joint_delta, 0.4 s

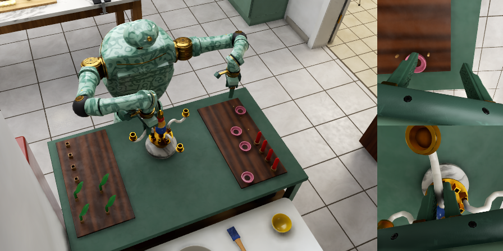R joints 119 23 -79 89 -131 137 92, 543 -99 176, 1 -3 -100, -97 -25 0, 12. L joints 115 87 -77 125 -128 135 -117, 395 398 123, 0 0 -100, -96 27 0, 70. Torso joints 176. Base. Camera 1548 -370 1509, -57 27 -78, 38 92 4

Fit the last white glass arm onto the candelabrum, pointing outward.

R488504505508499491504490 B500500500
